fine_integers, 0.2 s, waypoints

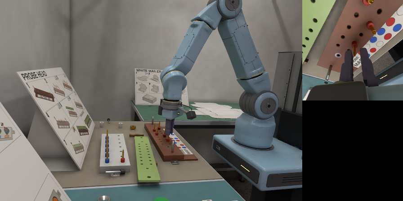R 442 15 63, 0 -1 -100, -71 -71 0, 13. Base. Camera 680 713 306, -22 -96 -17, -97 22 7
44194,1524,6292,28978,-12032,61,1300,0,0,0

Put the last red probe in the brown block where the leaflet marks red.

45603,3260,9292,28908,-12136,143,1373,3,42,1
